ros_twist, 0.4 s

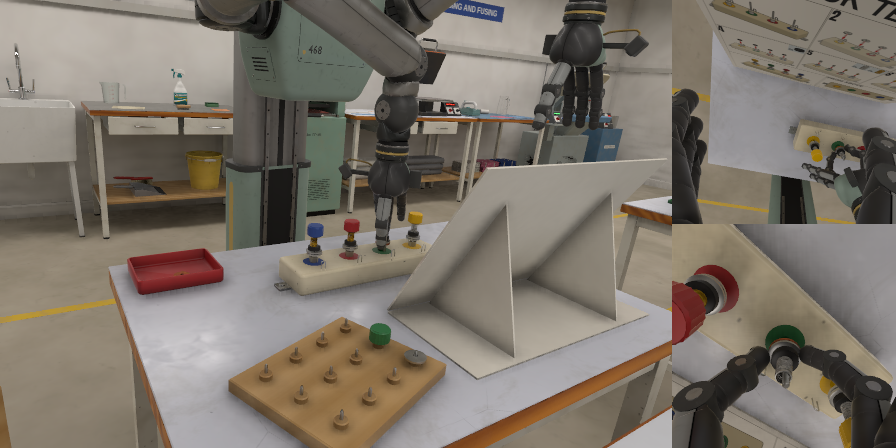R 409 -80 71, 0 0 -100, -59 80 0, 23, tips 0 -21 146, 23 104 128, 0 20 146, -23 104 128. L 620 94 312, 0 0 -100, 0 -100 0, 126, tips 0 76 145, 23 -74 147, 0 -74 147, -23 -74 147. Base. Camera 982 -713 357, -71 63 -30, 65 76 7

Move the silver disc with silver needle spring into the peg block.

right_twist: {linear: {x: 0.000, y: -0.001, z: 0.037}, angular: {x: 0.00, y: 0.00, z: 0.00}}
right_gripper: {position: 0.008}
right_thumb: {thumb_x: 0.000, thumb_y: 0.000, thumb_z: -0.007}
right_index: {index_x: 0.000, index_y: 0.000, index_z: 0.000}
right_middle: {middle_x: 0.000, middle_y: 0.000, middle_z: 0.000}
right_ring: {ring_x: 0.000, ring_y: 0.000, ring_z: 0.000}
left_twist: {linear: {x: 0.000, y: 0.000, z: 0.000}, angular: {x: 0.00, y: 0.00, z: 0.00}}
left_gripper: {position: 0.126}
left_thumb: {thumb_x: 0.000, thumb_y: 0.000, thumb_z: 0.000}
left_index: {index_x: 0.000, index_y: 0.000, index_z: 0.000}
left_middle: {middle_x: 0.000, middle_y: 0.000, middle_z: 0.000}
left_ring: {ring_x: 0.000, ring_y: 0.000, ring_z: 0.000}
cmd_vel: {linear: {x: 0.000, y: 0.000}, angular: {z: 0.000}}
